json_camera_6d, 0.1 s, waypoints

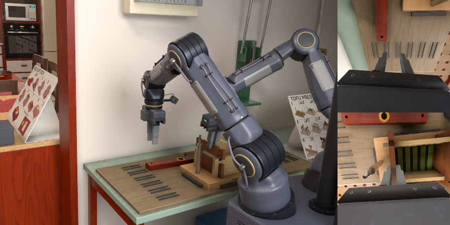R 159 117 1368, -15 90 42, 85 -10 52, 11. L -60 99 1376, -5 97 26, 45 25 -86, 33. Base. Camera 1402, 5 -97 -25
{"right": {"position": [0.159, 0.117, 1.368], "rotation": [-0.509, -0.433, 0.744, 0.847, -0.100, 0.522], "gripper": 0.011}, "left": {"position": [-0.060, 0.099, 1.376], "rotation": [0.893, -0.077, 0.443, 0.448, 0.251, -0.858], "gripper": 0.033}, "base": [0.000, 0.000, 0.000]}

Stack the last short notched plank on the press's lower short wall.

{"right": {"position": [0.159, 0.120, 1.369], "rotation": [-0.509, -0.435, 0.743, 0.847, -0.099, 0.522], "gripper": 0.000}, "left": {"position": [-0.061, 0.099, 1.376], "rotation": [0.892, -0.077, 0.446, 0.450, 0.245, -0.859], "gripper": 0.033}, "base": [0.000, 0.000, 0.000]}
